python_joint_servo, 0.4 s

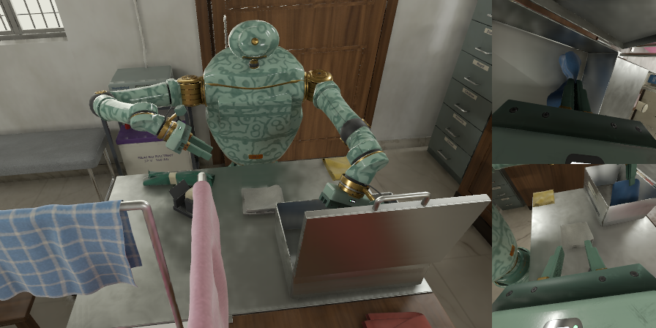R joints 115 70 -85 118 151 -66 -35, 482 -158 196, 7 82 -57, 99 1 14, 40. L joints 98 15 -43 45 100 -106 63, 761 156 127, 30 -40 -87, 7 -90 44, 3. Torso joints 166. Base. Camera 1332 -43 769, -81 0 -59, 2 100 -3
right.servo_j([2.008, 1.217, -1.475, 2.067, 2.640, -1.144, -0.616])
right.gripper.move(0.040)
left.servo_j([1.716, 0.260, -0.750, 0.790, 1.748, -1.856, 1.098])
left.gripper.move(0.003)
torso.move(0.166)
base.move(0.000, 0.000, 0.000)

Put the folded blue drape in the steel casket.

left.servo_j([1.664, 0.312, -0.731, 0.819, 1.750, -1.839, 1.052])
left.gripper.move(0.004)
